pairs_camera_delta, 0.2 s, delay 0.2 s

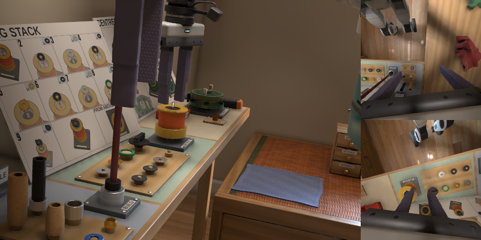R -20 -52 1160, -10 96 26, -64 14 -76, 44. L -50 -43 586, -10 96 26, -10 25 -96, 128. Base. Camera 380, 10 -96 -26

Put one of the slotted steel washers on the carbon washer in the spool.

R: position x=-12 y=+54 z=-69 rotation rx=-0.9 ry=+5.8 rz=+1.3 | L: position x=+0 y=+0 z=+0 | base forward=+0 left=+0 turn_left=+0.0
